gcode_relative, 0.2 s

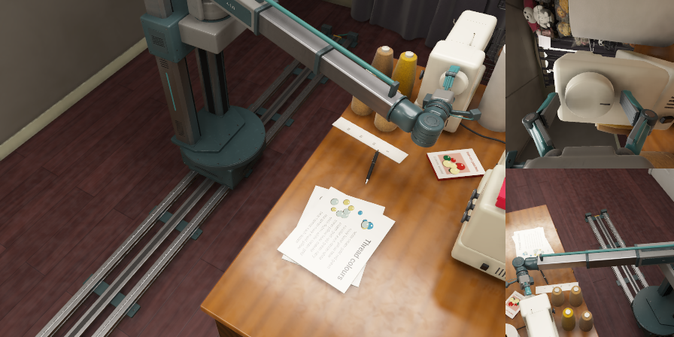R 966 -54 969, 0 100 0, 14 0 -99, 96. Camera 1084 -1236 1836, -39 53 -75, 84 54 -5

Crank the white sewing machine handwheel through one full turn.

G91 G1 X0.0 Y0.0 Z0.0 A0.0 B0.3 C0.0 S60.0
